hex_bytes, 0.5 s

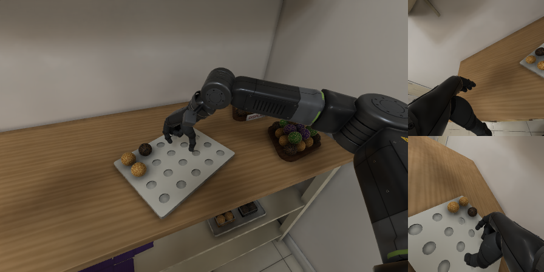R -62 354 394, 0 100 0, -90 0 43, 40, tips 15 9 124, 15 84 125, 6 44 74, -10 40 66, -22 39 59. L -339 210 97, 0 100 0, 68 0 -73, 96, tips 15 12 123, 21 -106 124, 4 -106 125, -13 -107 122, -28 -104 102. Base. Head -15 33. Camera 452, 2 63 77, 100 -3 0

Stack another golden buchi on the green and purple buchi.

BD6BF38BC7FC80B4059638008008008008008008008008008008008008008008007F97FC802800800800000800800800800800800800800800800800800800800800800800800800800
